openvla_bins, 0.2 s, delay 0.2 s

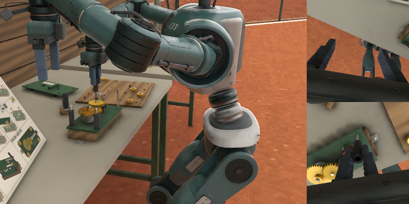R -222 -80 1395, -2 93 36, 51 -30 81, 17. L -252 -78 877, -2 94 35, 6 -35 93, 80. Base. Camera 559, 2 -94 -35

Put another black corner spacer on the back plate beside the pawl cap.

128 138 132 128 128 128 0 128 128 128 128 128 128 185 128 128 128
